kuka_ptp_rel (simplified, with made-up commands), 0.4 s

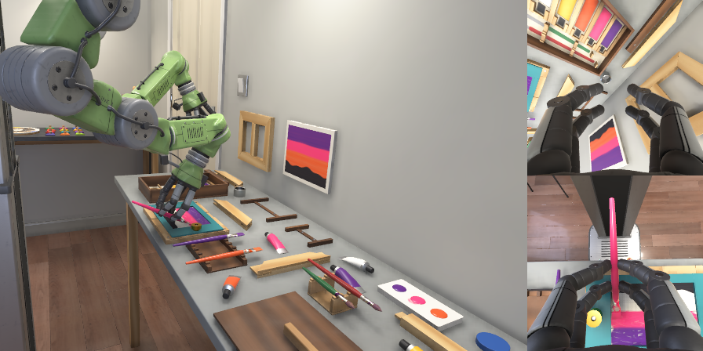R joints -34 -34 86 37 79 -149 9, 262 8 64, -49 0 -87, 0 100 0, 5, tips 18 -11 146, 18 10 146, -18 11 146, -18 -11 146. L joints 32 -15 65 78 76 -139 -113, 506 355 229, 44 -16 -88, 76 60 27, 33, tips 19 24 146, 18 -25 146, -18 -24 147, -18 24 146. Torso joints 751. Base. Camera 4 -924 419, 49 84 -25, 87 -49 7

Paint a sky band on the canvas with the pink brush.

R: PTP_REL {A1 0.08, A2 -13.71, A3 1.40, A4 22.71, A5 -4.32, A6 -2.21, A7 1.40}
R: GRIP(0.0)
L: PTP_REL {A1 0.01, A2 -0.59, A3 2.05, A4 -1.25, A5 0.28, A6 -0.34, A7 0.32}
L: GRIP(33.7)
SET_torso({t1 -5.2})
